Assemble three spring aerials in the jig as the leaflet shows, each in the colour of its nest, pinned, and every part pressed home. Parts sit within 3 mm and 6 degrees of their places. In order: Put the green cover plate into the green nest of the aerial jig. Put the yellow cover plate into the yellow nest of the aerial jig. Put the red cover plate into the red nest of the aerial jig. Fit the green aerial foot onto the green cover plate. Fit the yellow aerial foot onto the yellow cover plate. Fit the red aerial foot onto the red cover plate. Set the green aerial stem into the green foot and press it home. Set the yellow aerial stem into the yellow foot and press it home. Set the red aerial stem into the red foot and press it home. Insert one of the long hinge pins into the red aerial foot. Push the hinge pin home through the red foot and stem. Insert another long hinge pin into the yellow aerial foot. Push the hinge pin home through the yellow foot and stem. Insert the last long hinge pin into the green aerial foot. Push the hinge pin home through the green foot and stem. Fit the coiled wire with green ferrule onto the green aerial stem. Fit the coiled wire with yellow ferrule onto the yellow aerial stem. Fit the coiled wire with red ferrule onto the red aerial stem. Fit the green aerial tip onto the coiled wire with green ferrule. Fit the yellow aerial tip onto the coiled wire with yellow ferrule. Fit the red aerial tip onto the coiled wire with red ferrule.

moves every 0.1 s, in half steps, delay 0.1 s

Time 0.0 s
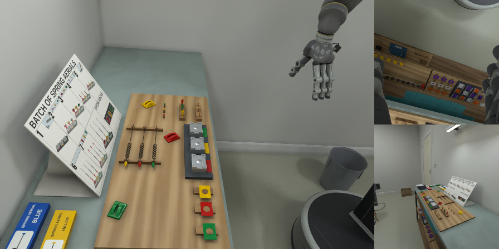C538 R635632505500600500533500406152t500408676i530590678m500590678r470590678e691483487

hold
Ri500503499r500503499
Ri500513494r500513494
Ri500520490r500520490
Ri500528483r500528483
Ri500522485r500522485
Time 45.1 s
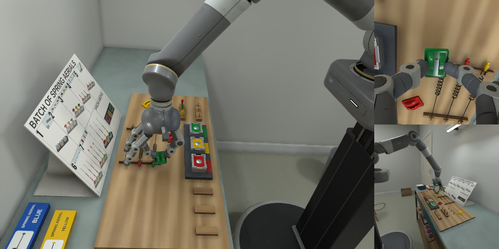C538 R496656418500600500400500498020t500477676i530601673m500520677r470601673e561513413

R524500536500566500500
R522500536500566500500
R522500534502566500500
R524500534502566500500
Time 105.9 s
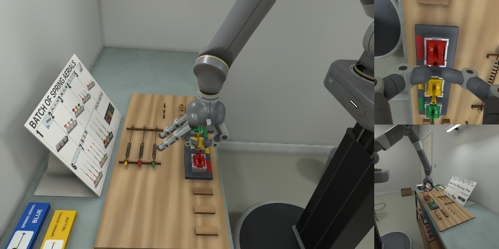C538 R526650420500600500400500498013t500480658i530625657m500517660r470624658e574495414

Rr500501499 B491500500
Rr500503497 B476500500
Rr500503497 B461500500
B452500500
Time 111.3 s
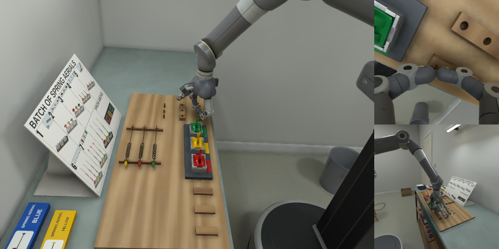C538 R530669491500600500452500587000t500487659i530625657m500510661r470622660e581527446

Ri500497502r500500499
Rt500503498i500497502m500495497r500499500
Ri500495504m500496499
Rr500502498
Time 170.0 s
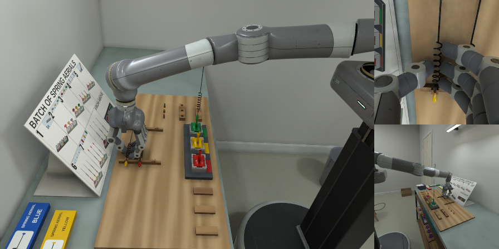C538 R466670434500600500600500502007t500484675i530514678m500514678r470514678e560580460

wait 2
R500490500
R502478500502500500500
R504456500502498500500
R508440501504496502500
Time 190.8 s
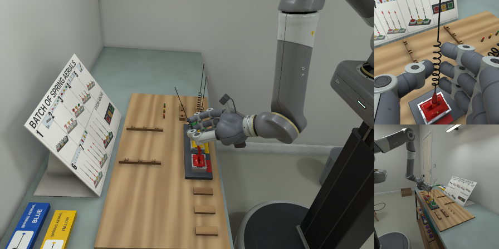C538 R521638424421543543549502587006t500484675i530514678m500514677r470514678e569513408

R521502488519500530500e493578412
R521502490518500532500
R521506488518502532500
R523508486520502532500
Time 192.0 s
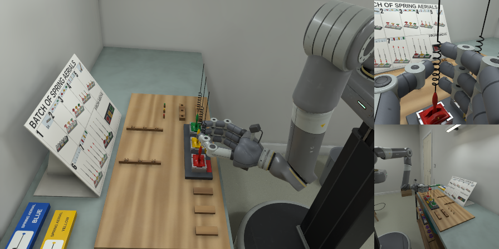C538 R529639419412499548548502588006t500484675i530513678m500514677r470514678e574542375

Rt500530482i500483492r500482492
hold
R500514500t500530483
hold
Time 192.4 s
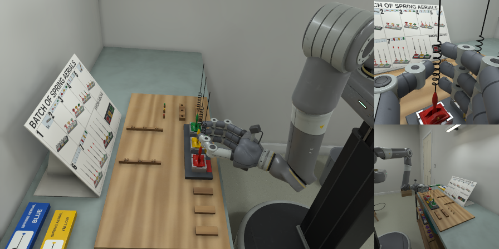C538 R529639419412499548548502588006t500485674i530514678m500514678r470514678e574543375

R500516500
R500516500
hold
hold
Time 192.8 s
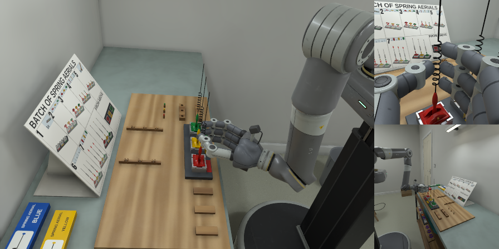C538 R529639419412499548548502588006t500485674i530514678m500514678r470514678e574543375

R502510500t500516493i500491497m500491497r500491497
R502504500t500499500i500499500m500499500r500499500
R500502500t500498500i500501500m500501500r500501500
Rt500498500i500503500m500503500r500503500
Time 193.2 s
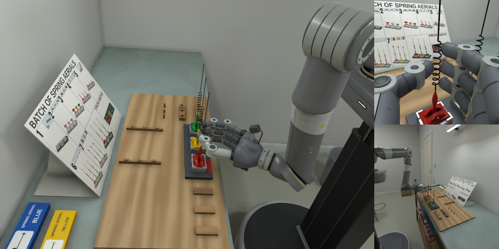C538 R529639419412500548548502588009t500482675i530515678m500515678r470515678e574542375

Rt500498499i500504499m500504499r500504499
Rt500495500i500507500m500507500r500506500
Rt500494501m500505500
hold
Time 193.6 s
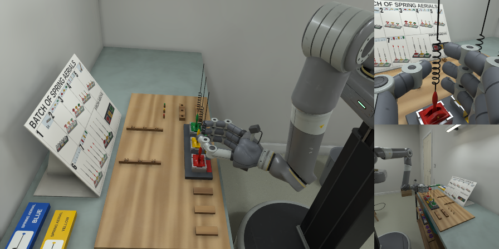C538 R529639419412500548548502588019t500478675i530521678m500521678r470521678e574542375

Rr500502500
Rm500501500
Rt500498501i500501500
Rt500489504i500515504m500510503r500515504
Rt500468507i500547505m500532506r500547505
Rt500447504i500577493m500553503r500577493
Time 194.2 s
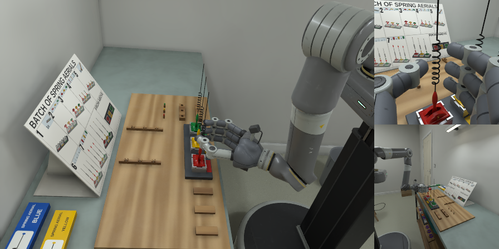C538 R529639419412500548548502588033t500471678i530530681m500527680r470530681e574542375

Rt500443497i500582477m500556497r500582477
Rt500458494i500557475m500539494r500558475
Ri500529482m500520495
Rt500488496i500512491r500511491
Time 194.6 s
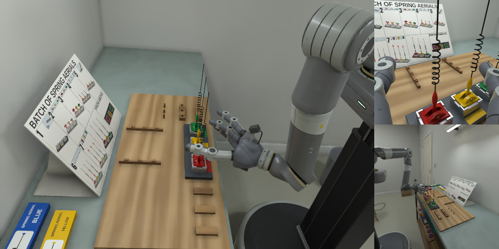C538 R529639419412500548548502588149t500414678i530617663m500586680r470618663e574542375

Rt500495498r500504496
R502496498t500502499m500496500
R513472493t500511500m500488500
R523444488e518448498
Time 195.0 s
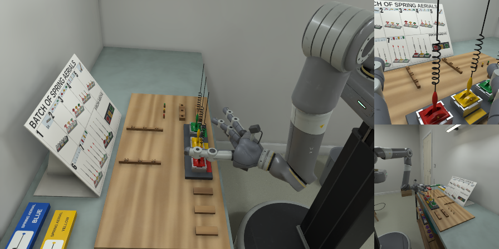C538 R529638419412500548548502588152t500411677i530625657m500587679r470624657e575540374

R525418485t500510499m500490499e523418506
R521406490500500498500t500508499m500490499e524396522
R512414495495502488500t500507499m500489499e509382567
R504426500490502481500t500506500m500488500e498378613
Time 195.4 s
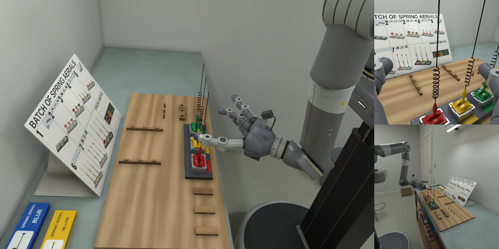C538 R534621416412503548548501588126t500423676i530625657m500572678r470624657e579518382

R496430504488502477500t500507500m500488500e513376623
R496434504487502475500t500507500m500487501e535380617
R498438500487500473500t500508499m500488500e554388613
R498442500487500473500t500508500m500488500e576394605
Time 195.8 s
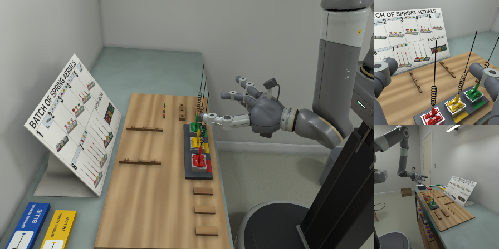C538 R534606416416523549550500587104t500430676i530625657m500558678r470624657e585491408

R498442502485502473500t500509500m500488500e594402593
R495446507485502471500t500509500m500488500
R488454515485500469500t500510500m500488500
R482462524484500467500t500510500m500488500
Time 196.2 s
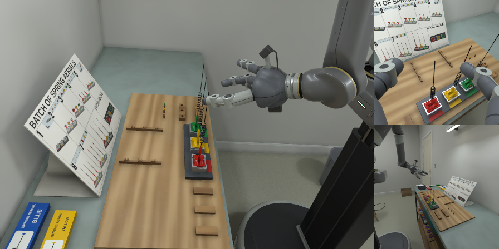C538 R534595417423545546551499586080t500440676i530625657m500543678r470624657e607473426

R481464526484500465500t500510500m500488500
R477472531482502466500t500510500m500488500
R468486542480504468500t500511500m500488500
R461494550480504468500t500512500m500488500e517496530
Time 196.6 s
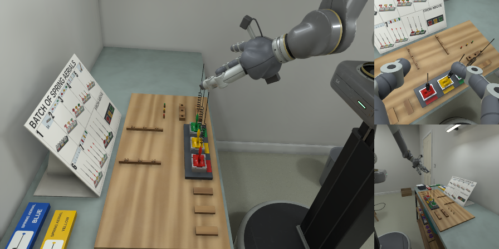C538 R529588424438567541552496585055t500451676i530625657m500529678r470624657e624466432

R460498555481506468500t500512500m500494500e492504541
R458498559479510468500t500512500m500494500e473510549
R456496559478512466500t500513500
R456498561476516466500t500513500
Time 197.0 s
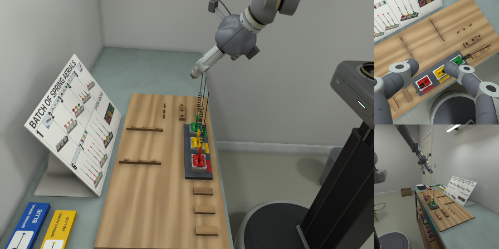C538 R520588436459585532557496582033t500464676i530625657m500520678r470624657e619468443

R454500563476518464500t500513500
R455500565474518463500t500504499m500494498r500500501
R456502563474518465500t500502500m500499500e421566589
R460502557481516474500t500504499m500496499e432576598
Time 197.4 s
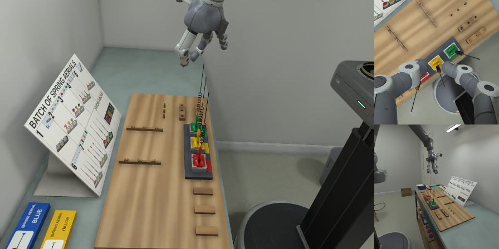C538 R511588449488597519566494575017t500475676i530625657m500516678r470625657e603479460

R465502550486514479500t500514496i500497503m500484493r500495505e444582598
R467500548488514483500t500505500i500499500m500502500r500500499e449590592
R467512552491518487500i500500499m500506502r500501499e455594585
R471540563495524492500t500497502i500502498e464594576
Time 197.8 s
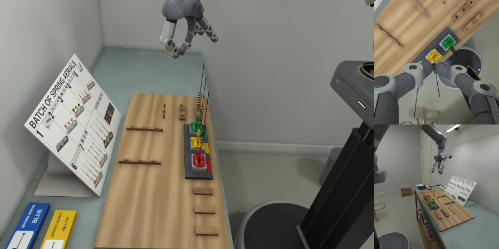C538 R503588460505600508573491568004t500483675i530622659m500510675r470622659e592498480

R477566569500526498500e477584563
R485584566500528502500e483566544
R488588560502528502500e487552530
R490592557502526502500
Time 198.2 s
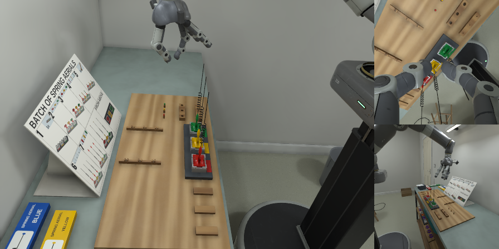C538 R499603475509599504585490552013t500481676i530625656m500517678r470625657e587514491

R490592559502526502500
R492590561502528502500
R490590559502528502500
R490592559500526502500
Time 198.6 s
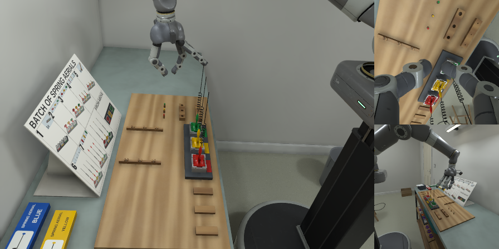C538 R497623489510599503594490533013t500481676i530625657m500517678r470625657e583526494

R490592559500526502500
R490590561502526502500
R490590559502526502500
R490590553502524502500e487584507
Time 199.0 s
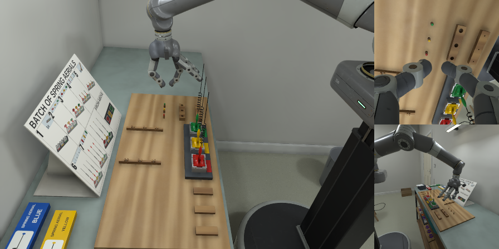C538 R495643502511599501598489514014t500480676i530625657m500517678r470625657e579541496

R493586543502520502500e493586509
R496570523e492566503
R497548506
R496522496502500502500
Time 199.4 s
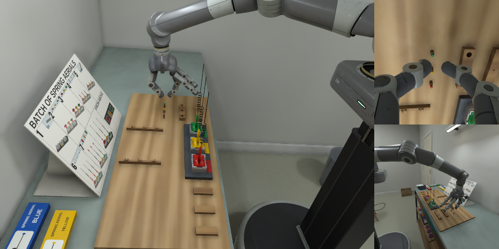C538 R493661510511599499599489502014t500480676i530625657m500517678r470625657e577557496

hold
hold
R502514500500500502500
R502532498
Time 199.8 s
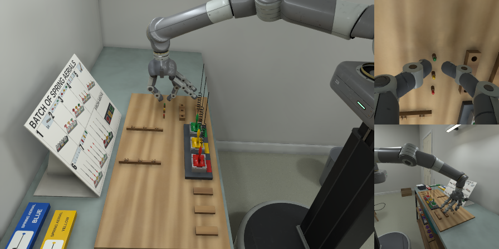C538 R493662510510599500599490502014t500480676i530625657m500517678r470625657e577557496

R500536498
R498528498
R500514500
hold
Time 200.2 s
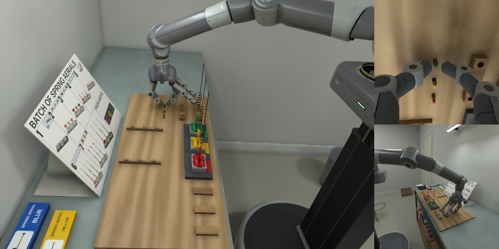C538 R493669509510600500599490502014t500480676i530625657m500517678r470625657e576561495

hold
hold
Rt500505500m500496500
Rm500495500
Rt500505500m500495500
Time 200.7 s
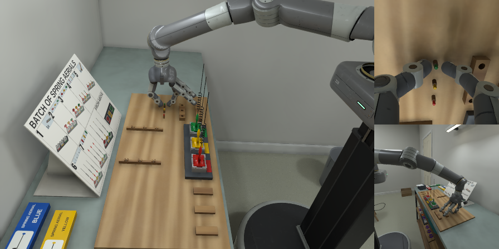C538 R493669509510600500600490502010t500482676i530625657m500516678r470625657e576561496

Rt500505500m500495500
Rt500501500m500495500
Rt500502499m500497499
Rt500506497i500496504m500492496r500496503
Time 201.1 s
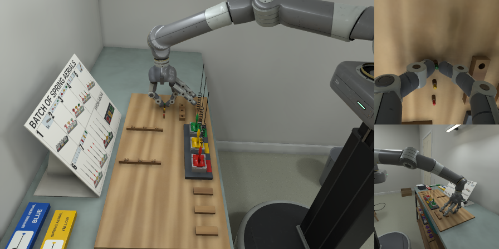C538 R493669509510600500600490502004t500485677i530625657m500512679r470625657e576561496

Rt500510496i500493506m500487494r500493506
Rt500510495i500493506m500486493r500493506
Rt500510496i500492506m500486494r500492506
Ri500492506r500492506
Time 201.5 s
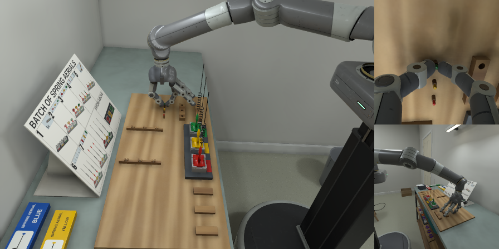C538 R493669509510600500600490502001t500487675i530619662m500511678r470618662e576561496

Ri500492506r500492506
Ri500492505r500492505
Ri500492505r500492505
R500494500i500492505r500492505
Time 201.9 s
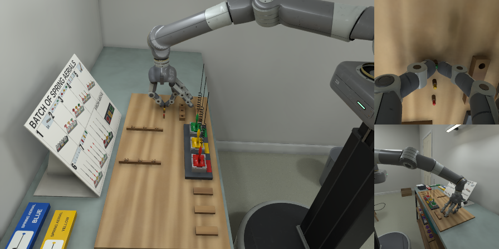C538 R493669509510600500600490502001t500487675i530609669m500511678r470608669e576561496

R500484500i500492505r500492505
R502460500
R502436496
R506416481
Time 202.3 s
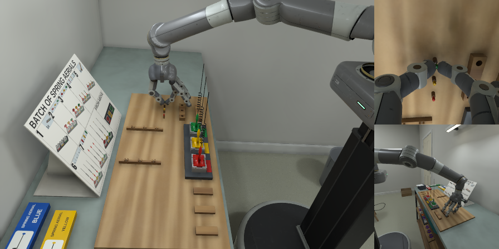C538 R493663509509600500600491502001t500487675i530600674m500511678r470600674e578555497

R510406465
R513402456
R513400452
R515402450
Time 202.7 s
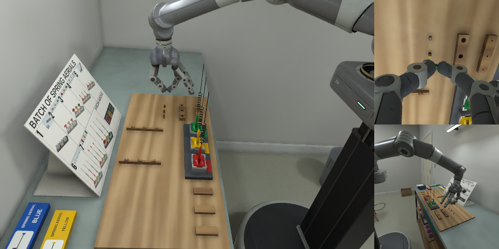C538 R496643502509600501600491502001t500487675i530600675m500511678r470599675e583537498

R515402448
R515404448e519434490
R515404448500502498500e521440490
R515404448500508498500e521452494
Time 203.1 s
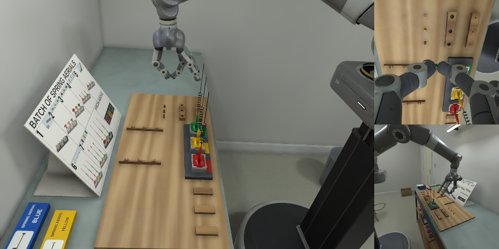C538 R499621491509600501600491502001t500487675i530600675m500511678r470599675e588521496

R515402448498516498500e521456492
R515402450498528498500e521460492
R521408450498540498500e526464497
R543426447498550498500e540454500
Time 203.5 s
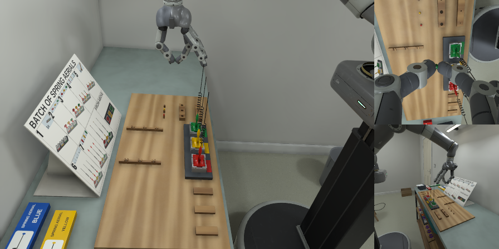C538 R503600480509600499599491486001t500487675i530600675m500511678r470599675e593511495

R565446445498556498500e557448504
R583472447500554498500e569446505
R588494454500548498500e570444501
R567514469498534498500
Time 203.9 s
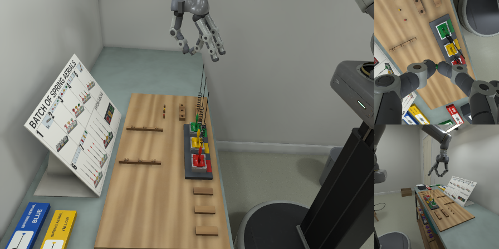C538 R518591469508600496585492449001t500487675i530600675m500511678r470599675e608499496

R540524482498520498500
R515518492
hold
hold
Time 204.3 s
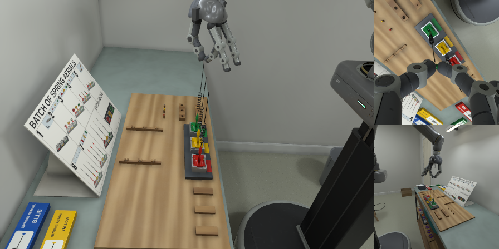C538 R525594465507600495578491438001t500487675i530600675m500511678r470599675e611496496

hold
R500502502492502505500e515520527
R500506504487502509500e529536549
R503508508485502512500
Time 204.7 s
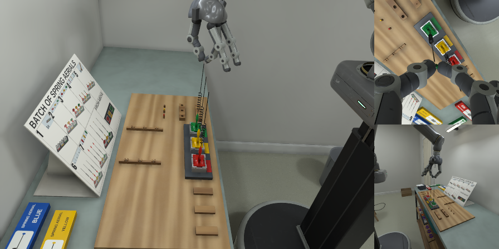C538 R525595465505599491578490438001t500487675i530600675m500511678r470599675e614500501

R500508504487502511500
R500508498493502507500
R500508498496500502500
R498508498
